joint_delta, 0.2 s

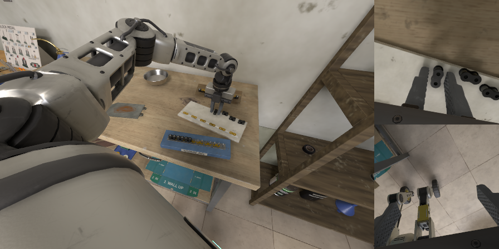R joints -25 127 36 114 -57 82 -140, 373 -279 235, 0 0 -100, 0 -100 0, 110. L joints 95 34 -114 72 -79 71 47, 539 231 23, -1 0 -100, 20 -98 0, 24. Torso joints 436. Base. Head 39 48. Camera 102 49 428, 53 42 -74, 62 -78 0

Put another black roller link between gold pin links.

L501500500501500501500476 B500500500
